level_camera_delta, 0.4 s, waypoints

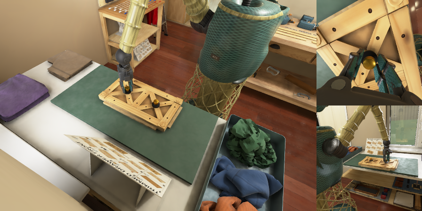R -149 743 773, 1 100 0, 94 0 35, 39. Base. Camera 825, 5 76 65, 100 -7 0

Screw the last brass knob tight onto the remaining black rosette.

R501501500500500500541 B500500500
